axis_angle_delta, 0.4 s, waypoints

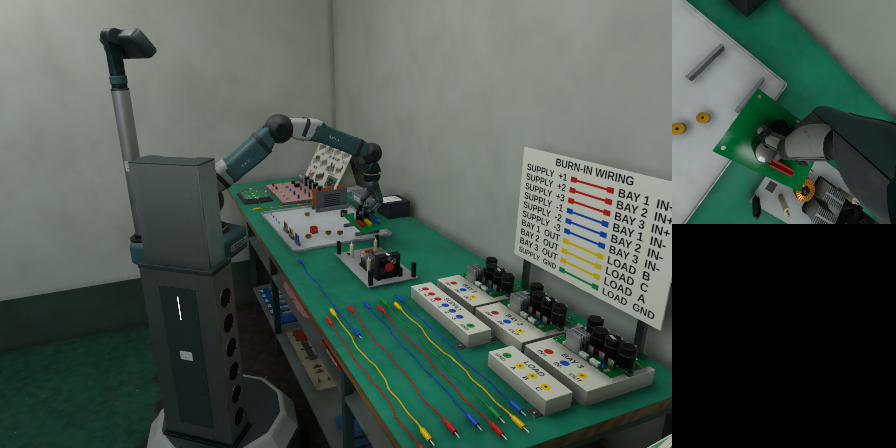R 418 -439 934, -33 51 -80, 44 -66 -61, 0, tips 59 54 111, 20 44 120, 5 35 74. Base. Camera -1328 -916 1527, 90 30 -33, 31 -95 -3

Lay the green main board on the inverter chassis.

position: -9.5 -3.8 0.0; rotation: -0.13 -0.09 -0.99 0.7; thumb: -0.7 0.2 0.2; index: 0.0 -0.2 -0.1; middle: 0.0 0.0 0.1
base: 0.0 0.0 0.0
